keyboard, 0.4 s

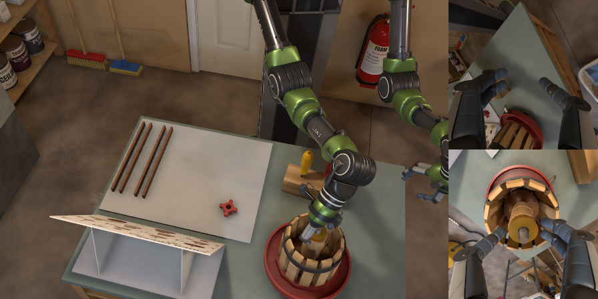R 241 1011 503, 4 100 3, 74 -5 67, 56, tips 0 -37 145, 12 36 146, -12 36 146. L 569 1088 691, -29 89 36, 52 46 -72, 52, tips 0 35 146, 12 -34 146, -12 -34 147. Base. Camera 1233, 0 80 60, 100 0 0

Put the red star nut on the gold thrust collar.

R> a3 r27 w2 z4 thumb 0 -1 0 index 0 2 0 middle 0 1 0
